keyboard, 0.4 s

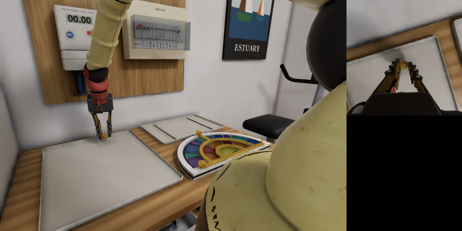R -299 310 739, -8 97 25, 95 0 33, 23. Base. Camera 361, 0 30 96, 100 0 0

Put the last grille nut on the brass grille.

> d65 r25 s19 k1 q10 l2 x8
